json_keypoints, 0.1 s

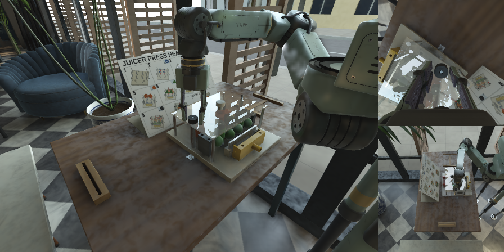R 534 86 142, 0 0 -100, 81 59 0, 39. Base. Camera 171 417 422, 64 -55 -54, -66 -75 -1
{"arm": {"points": [534.2, 85.8, 262.5, 510.1, 68.6, 142.5, 557.9, 103.7, 142.5]}, "base": [0.0, 0.0, 0.000]}

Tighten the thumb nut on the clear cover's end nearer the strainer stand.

{"arm": {"points": [535.1, 86.4, 262.4, 521.7, 60.0, 142.4, 548.0, 113.2, 142.4]}, "base": [-0.1, -0.1, 0.000]}
